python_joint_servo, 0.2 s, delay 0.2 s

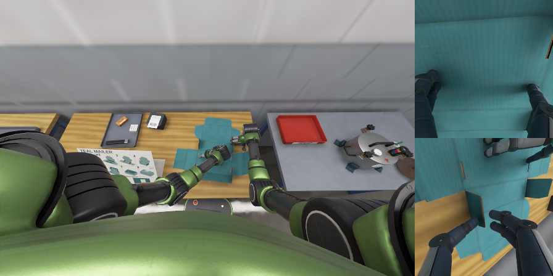R joints -5 10 75 -10 -83 -81, 540 -130 82, 8 50 -86, 1 86 51, 18, tips 0 -18 145, 12 17 146, -12 18 146. L joints -40 10 62 -35 -92 -52, 422 21 11, 7 -2 -100, 14 99 -1, 126, tips 0 83 140, 12 -84 140, -12 -81 142. Torso joints 797. Base. Camera 94 8 983, 46 6 -89, 12 -99 0
right.servo_j([-0.090, 0.182, 1.302, -0.177, -1.441, -1.408])
right.gripper.move(0.018)
right.move_thumb(0.000, -0.018, 0.145)
right.move_index(0.012, 0.017, 0.146)
right.move_middle(-0.012, 0.018, 0.146)
left.servo_j([-0.699, 0.167, 1.089, -0.608, -1.610, -0.900])
left.gripper.move(0.126)
left.move_thumb(0.000, 0.083, 0.140)
left.move_index(0.012, -0.084, 0.140)
left.move_middle(-0.012, -0.081, 0.142)
torso.move(0.797)
base.move(0.000, 0.000, 0.000)

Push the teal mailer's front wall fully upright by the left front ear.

right.servo_j([-0.092, 0.206, 1.208, -0.185, -1.372, -1.394])
right.move_thumb(0.000, -0.017, 0.146)
right.move_index(0.012, 0.016, 0.147)
right.move_middle(-0.012, 0.016, 0.146)
left.servo_j([-0.699, 0.180, 1.042, -0.610, -1.589, -0.885])
left.move_thumb(0.000, 0.073, 0.145)
left.move_index(0.012, -0.075, 0.145)
left.move_middle(-0.012, -0.075, 0.145)
torso.move(0.796)
